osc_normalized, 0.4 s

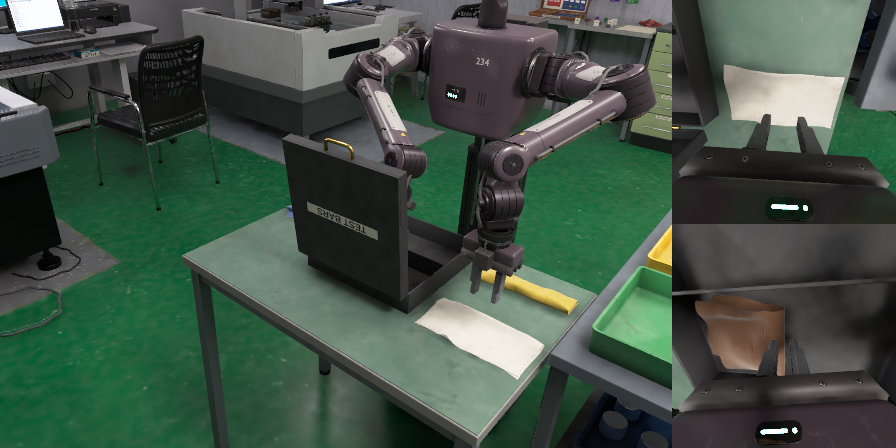R 518 15 36, 3 -17 -99, -5 98 -17, 17. L 549 325 115, 0 0 -100, 1 100 0, 37. Base. Camera 1467 732 797, -65 -58 -48, -67 74 1

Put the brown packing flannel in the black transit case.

[-0.032, 0.099, -0.003, 0.105, -0.003, 0.001, 0.70, 0.000, 0.000, 0.000, 0.000, 0.000, 0.000, 0.33, 0.000, 0.000, 0.000]
